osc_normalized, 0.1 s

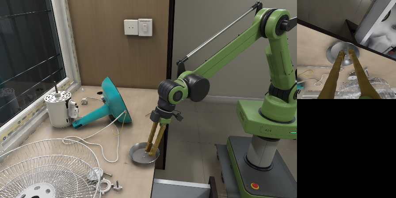R 608 -724 38, 21 -27 -94, 80 60 1, 13. Camera 1252 -644 606, -88 -12 -46, -13 99 0

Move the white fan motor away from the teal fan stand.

[0.000, 0.000, 0.028, 0.000, 0.000, 0.000, 0.73]
